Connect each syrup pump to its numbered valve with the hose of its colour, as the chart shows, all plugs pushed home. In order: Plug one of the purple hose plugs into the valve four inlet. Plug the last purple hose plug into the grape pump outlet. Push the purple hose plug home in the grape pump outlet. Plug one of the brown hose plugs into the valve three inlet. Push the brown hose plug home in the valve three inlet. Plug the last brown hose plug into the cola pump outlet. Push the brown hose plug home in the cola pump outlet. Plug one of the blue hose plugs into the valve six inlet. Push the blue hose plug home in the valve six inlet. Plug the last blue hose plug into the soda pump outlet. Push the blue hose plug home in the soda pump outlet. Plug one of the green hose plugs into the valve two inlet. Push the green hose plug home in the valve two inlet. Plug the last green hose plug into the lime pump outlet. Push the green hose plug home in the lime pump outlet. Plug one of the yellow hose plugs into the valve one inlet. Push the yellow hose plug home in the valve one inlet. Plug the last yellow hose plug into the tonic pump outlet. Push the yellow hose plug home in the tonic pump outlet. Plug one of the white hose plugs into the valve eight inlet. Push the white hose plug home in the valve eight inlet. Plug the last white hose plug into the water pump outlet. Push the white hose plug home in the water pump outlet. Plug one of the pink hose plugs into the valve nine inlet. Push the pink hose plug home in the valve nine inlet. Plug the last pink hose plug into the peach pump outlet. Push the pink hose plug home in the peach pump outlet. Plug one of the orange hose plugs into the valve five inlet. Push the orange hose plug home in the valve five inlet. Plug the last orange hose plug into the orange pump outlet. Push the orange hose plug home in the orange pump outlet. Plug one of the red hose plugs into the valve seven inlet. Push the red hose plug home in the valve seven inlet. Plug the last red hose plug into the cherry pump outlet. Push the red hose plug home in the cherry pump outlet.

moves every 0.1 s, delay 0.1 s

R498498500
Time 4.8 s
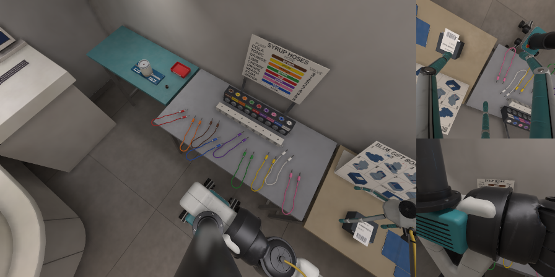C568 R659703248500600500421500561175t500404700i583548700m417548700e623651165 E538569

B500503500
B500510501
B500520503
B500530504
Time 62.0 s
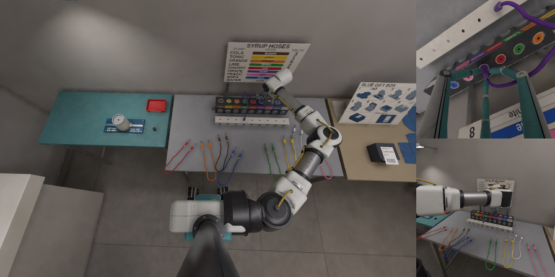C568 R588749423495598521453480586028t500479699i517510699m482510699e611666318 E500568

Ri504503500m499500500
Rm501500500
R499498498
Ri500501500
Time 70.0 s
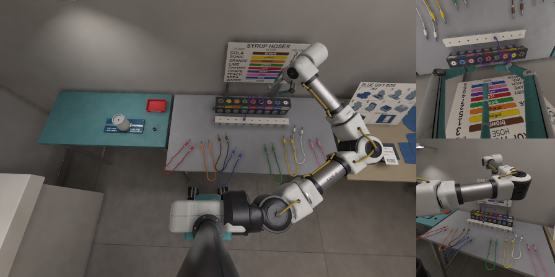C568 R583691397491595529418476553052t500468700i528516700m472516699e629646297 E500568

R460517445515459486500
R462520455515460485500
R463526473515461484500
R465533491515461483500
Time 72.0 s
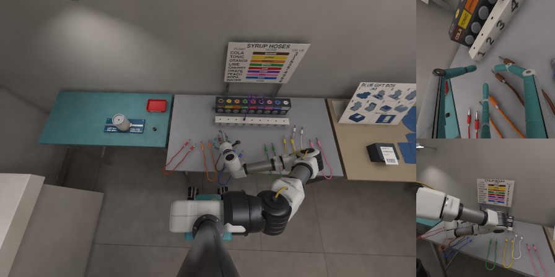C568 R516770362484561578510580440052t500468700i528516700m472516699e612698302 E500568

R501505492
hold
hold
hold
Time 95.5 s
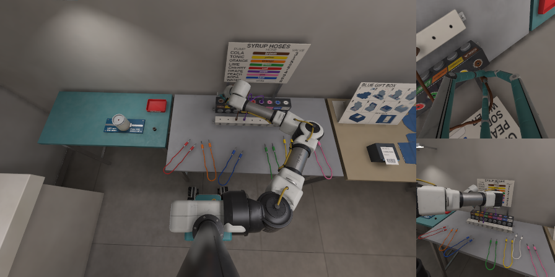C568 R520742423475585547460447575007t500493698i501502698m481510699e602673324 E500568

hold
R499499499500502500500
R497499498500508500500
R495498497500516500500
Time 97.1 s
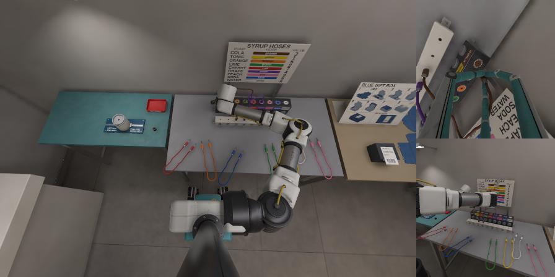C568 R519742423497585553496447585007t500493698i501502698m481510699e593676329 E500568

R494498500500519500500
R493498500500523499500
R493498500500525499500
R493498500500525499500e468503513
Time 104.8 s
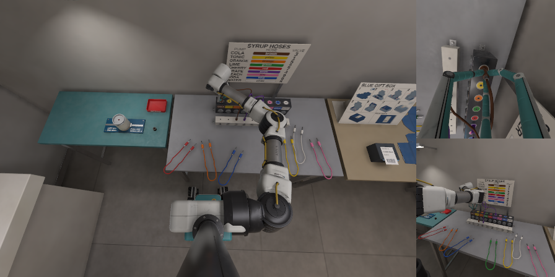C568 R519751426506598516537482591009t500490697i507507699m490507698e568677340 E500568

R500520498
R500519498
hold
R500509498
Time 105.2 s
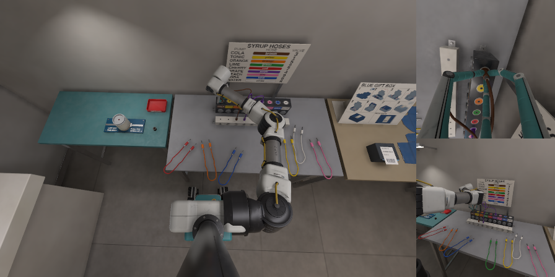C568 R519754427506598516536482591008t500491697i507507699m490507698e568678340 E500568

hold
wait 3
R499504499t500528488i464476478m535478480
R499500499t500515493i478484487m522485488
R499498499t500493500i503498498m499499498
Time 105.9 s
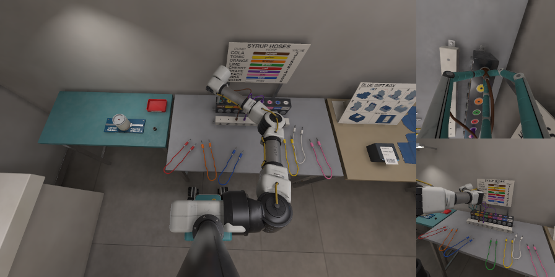C568 R519754427506598516536482591009t500491697i507507699m490507698e568678340 E500568

R499497499t500479502i519508501m484508501
R498494498t500478503i521511502m481510502
R498490497i517510502m484509502
R498484496t500497501i505503501m495503501
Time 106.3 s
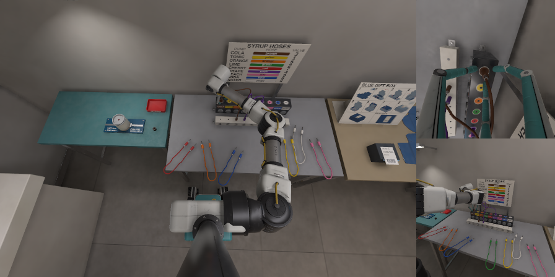C568 R519752426506599516537483592052t500467699i528516700m472516699e568678339 E500568

R498478495t500501500
R497468493i499499500e507484502
R496458491
R495446486
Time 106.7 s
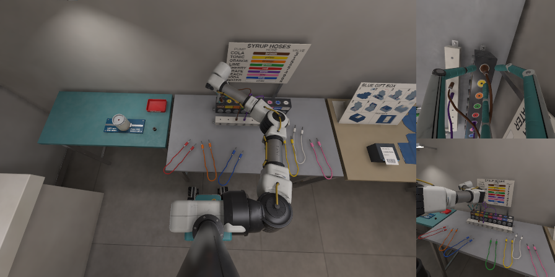C568 R519745424506599516537483592052t500468700i528516700m472516700e569675339 E500568

R495439480
R495431476
R495427473e514468500
R496423475501503499500
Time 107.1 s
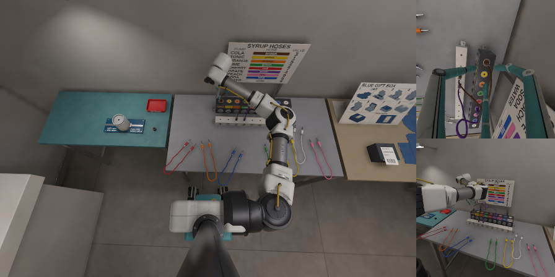C568 R517722417506598517537482591052t500468700i528516700m472516700e575665339 E500568

R496422477503505499500e510457500
R498424476505509499500
R501430469507512498500
R507451453509514498500e533445484
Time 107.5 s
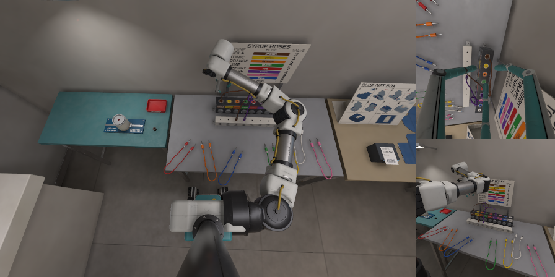C568 R517700411508598520542478588052t500468700i528516700m472516700e578655339 E500568

R512475437510516498500e546450476
R517497426512518499500e553460470
R518514422512519500500e548484472
R517524429514520501500e537500478
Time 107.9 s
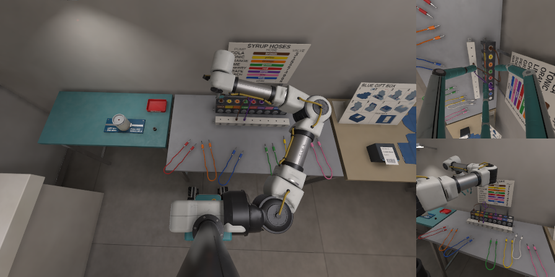C568 R521691392515594532557466575052t500468700i528516700m472516700e591640333 E500568

R513533440514520502500e526512485
R507543458516520502500
R501554475516520503500
R496567491517520503500
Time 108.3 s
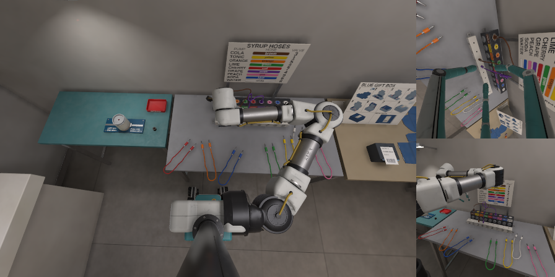C568 R526702375522587544572456553052t500468700i528516700m472516700e600641328 E500568

R492576498518519504500
R493577496517517504500
R495574491515514504500
R497570485513512504500e492576490
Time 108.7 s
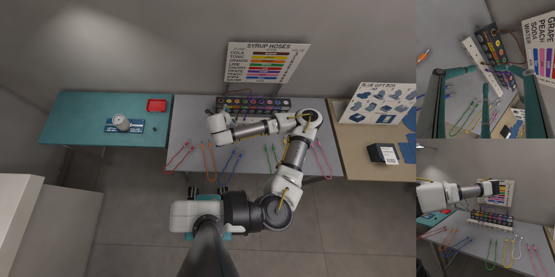C568 R525727374529579554583451527052t500468700i528516700m472516700e595659331 E500568

R501569477512510504500e497594474
R505570469512509503500e502606457
R510569462512509503500e505603443
R515567454513509503500e508595429
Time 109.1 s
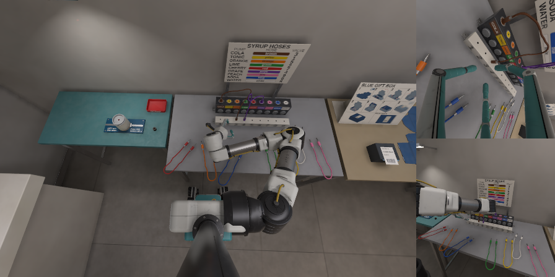C568 R527753366533572561588453508052t500468700i528516700m472516700e593696321 E500568

R519565446513509503500e512585416
R524560439513508503500e517573404
R531548434512507503500e524556396
R536532435511506503500e529536397
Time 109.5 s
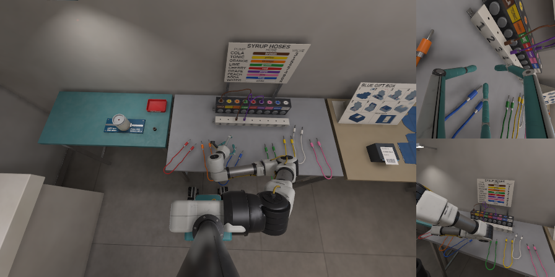C568 R533771351536566566590457495052t500468700i528516700m472516700e596718300 E500568

R536514445509505502500e530516415
R531499459506503501500e527502436
R524489472e523495454
R517486482502501500500e517494467
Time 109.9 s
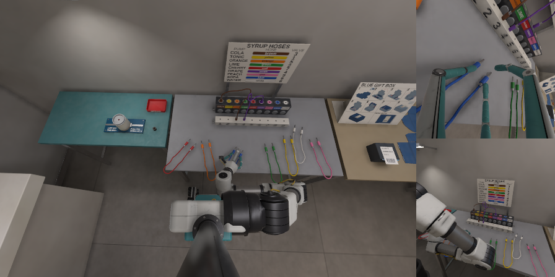C568 R545776335538561570591460486052t500468700i528516700m472516700e604727272 E500568

R510489489e511495480
R504493495e506497490
hold
hold
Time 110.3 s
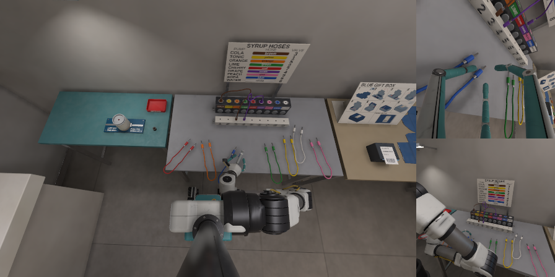C568 R548773331538560570591460485052t500468700i528516700m472516700e608726263 E500568

hold
R500508503499501500500t500504500i496498500m504498500e500502494
R501517507499503500500t500505500i495497500m505497500e497506488
R501523508499503501500t500505500i495497500m505497500e494508483
R501522506499502501500t500505500i495497500m505497500e494507480
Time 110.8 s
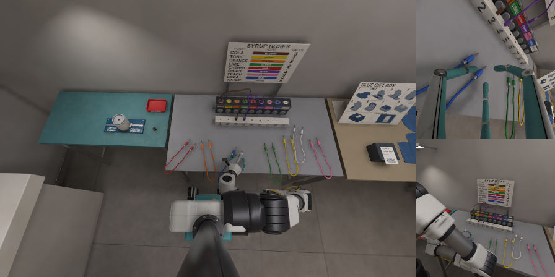C568 R549775332539561569590460484044t500472700i525514700m475515700e607727262 E500568

R500518503t500505500i495497500m505497500e495506481
R500513500t500505500i495497500m505497500e497504484
R499508499t500505500i495497500m505497500e498502487
R499504499t500505500i495497500m505497500e498502488
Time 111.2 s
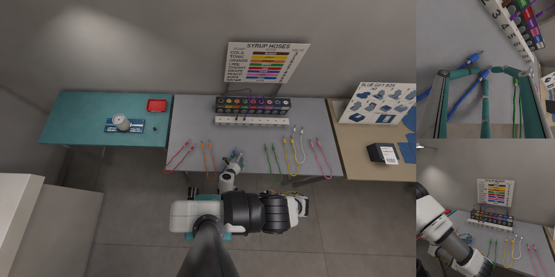C568 R549781334540562568590461483030t500478699i518511700m482511700e604730256 E500568

Rt500504501i495497500m505497500e498502488
R500503499t500504501i495497500m504497500
Rt500504501i495497500m504497500e498501489
Rt500499500i495497500m500499500
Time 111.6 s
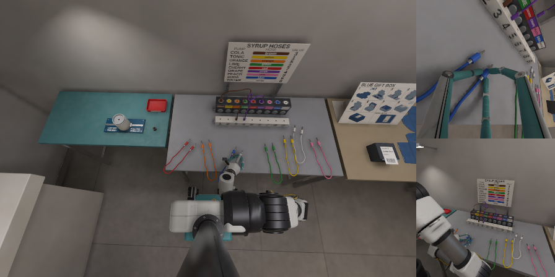C568 R549782334539562568591461483016t500486699i512507700m487508700e603731252 E500568

R500502499i495497500e498501491
Rt500501500i499499500m502497499
Rt500507499i493496497m508493497
Rt500512496i486492493m515489494
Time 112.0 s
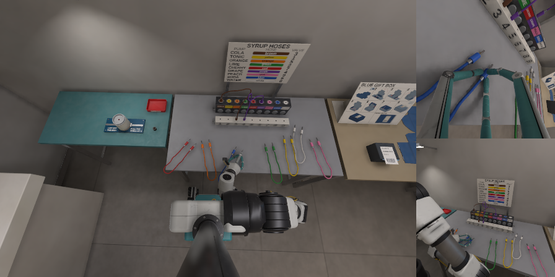C568 R550782334539561568591461483013t500487699i509505700m488509700e603731250 E500568

Rt500515494i481489491m520487491
hold
R500500499t500514495m518486492
R500498499e500499495
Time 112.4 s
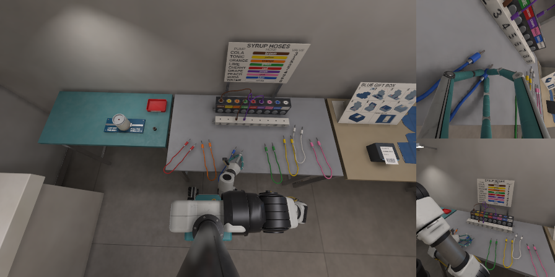C568 R550782334540561568590461483010t500489699i508505699m490509700e602731250 E500568

R499493500e498501492
R498489501e496502490
R494490507498498497500e490507493
R489497517495495493500t500509497i490495496m513489494e480513496
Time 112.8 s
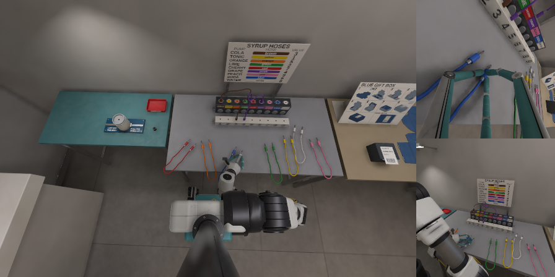C568 R549781335539562568590461483008t500489699i506503699m489509700e600733247 E500568

R488499526490490488500e474516502
R493493533485485483500m513488494e481511516
R502486536481480479500t500510497e495502532
R511482539479477477500e508493543
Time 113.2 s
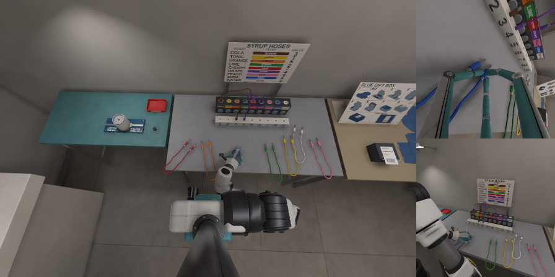C568 R547780342540564566586450496009t500489699i506503699m489508700e594737248 E500568

R517480538478476476500e517486547
R521479536477475476500
R523478531477475477500
R524477526476474477500
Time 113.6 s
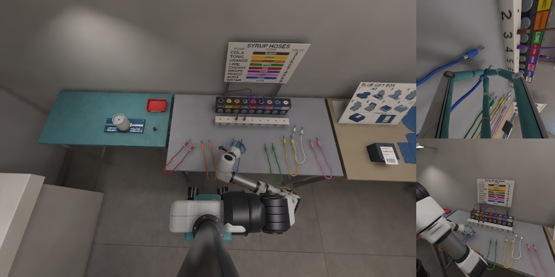C568 R553774355542569560563431536007t500488699i504502698m489508700e599732266 E500568

R525477521476474478500t500511496i496498498m512487494
R524476518476473478500
R524475514476473479500e528465529
R523475511476472480500e530459529
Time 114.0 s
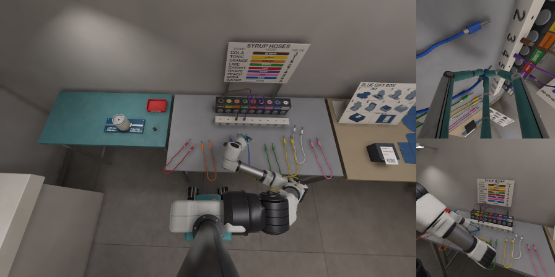C568 R560768361543573554533432565007t500488699i503502697m489508700e604725275 E500568

R522475509476472481500e530457526
R522477507476472482500i497498499m512486494e527459522
R521478508476472482500
R520481509476471483500t499512496
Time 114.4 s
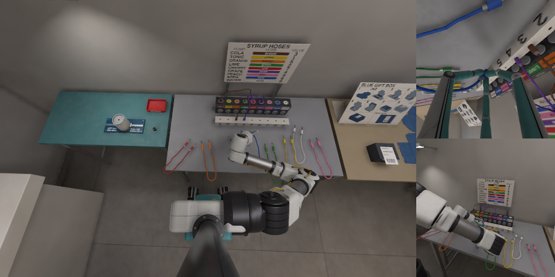C568 R568761365543577548494450586007t500488699i503502697m489508700e613713284 E500568

R519484514476470483500t499512496i498498499m513486493
R518487519476470484500
R518491524476470485500
R518495529475470486500
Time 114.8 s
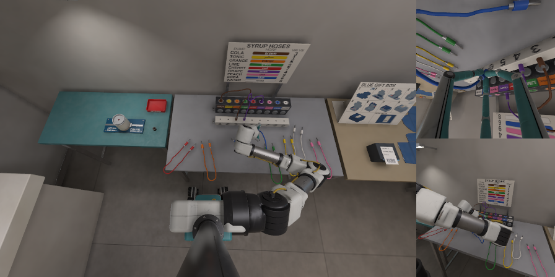C568 R575755369544580541457479588007t500488699i503502698m489507700e618702290 E500568

R518498534476470487500t499511496i499498500m513485493
R517501538477470487500
R515503540480473489500
R514505540484478492500t499512496i498498499m514485493
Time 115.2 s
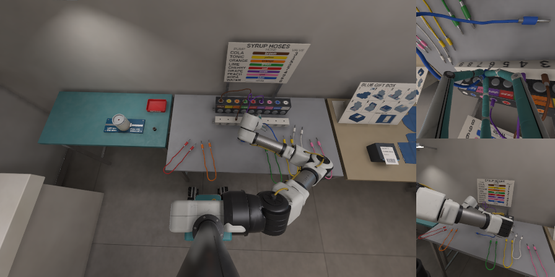C568 R582756381545584532426514566007t500488699i504502698m489507700e617694299 E500568

R512505536489485495500t499514495i496497499m516484492
R509505530t499512496i499498500m514485493
R506503520t499513495i497497499m515484492
Rt499511496i500499499m513486493
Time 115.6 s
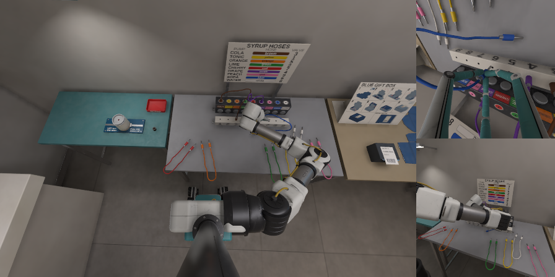C568 R585758391544585529418526550007t500488699i503502698m489507700e615693303 E500568

R500499503t499511496
Rt499512496
Rt499512496i500498500
hold
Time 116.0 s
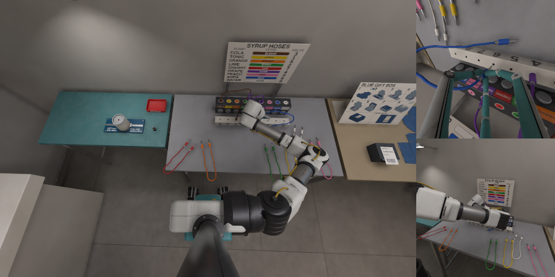C568 R586758394544585529417526550007t500488699i504502698m489507699e614693304 E500568

hold
hold
hold
hold
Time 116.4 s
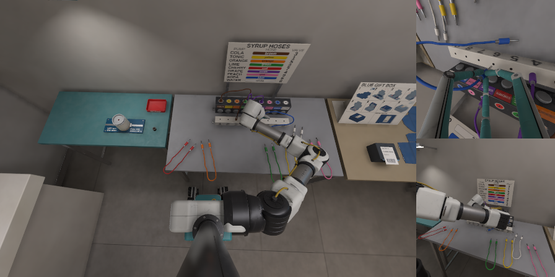C568 R586758394544585529417526550007t500488699i504502698m489507699e614693304 E500568

R498502500499500497500
R497505501499500495500
R496507502499500494500
R495508502499499494500e491503508
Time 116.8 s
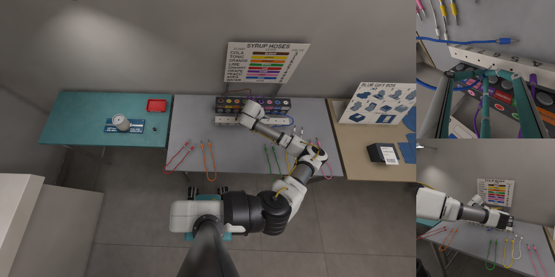C568 R586759394547584529418529550007t500488699i504502698m489507699e612694306 E500568

R497507500500500495500e494502505
R498507500500500497500
R498506499
R499506499
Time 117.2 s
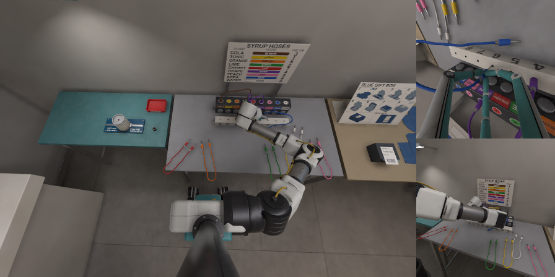C568 R586762395551581528420533549007t500488699i504502698m489507699e610695307 E500568

hold
hold
hold
R499499499
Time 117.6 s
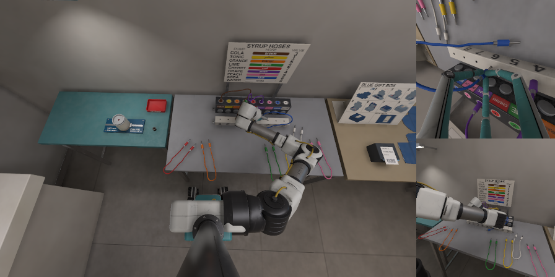C568 R586764395551581528420533549007t500488699i504502698m489507699e610695307 E500568

hold
hold
hold
hold
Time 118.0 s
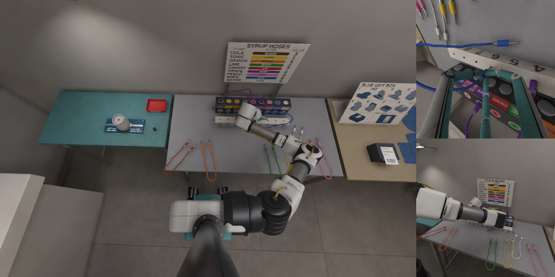C568 R586764395551581528420533549007t500488699i504502698m489507699e610695307 E500568

hold
R498502498
R498506498t499516494i496497499m516484492
R498509498t499516494m517483491
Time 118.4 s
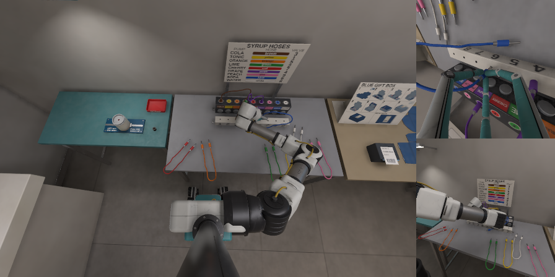C568 R586764395551581528420533549007t500488699i504502698m489507699e609696307 E500568

R498509498t499517494
R499508498t499518493i495496498m520481489
Rt499520492i493495497m522480488
Rt499522491i491494496m524478487
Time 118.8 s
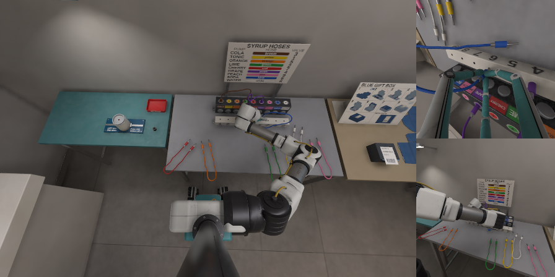C568 R585767395551581528420533549002t500491698i502501697m490506699e609697307 E500568

Rt500517494i483490491m523486490
hold
Rm523486489
hold
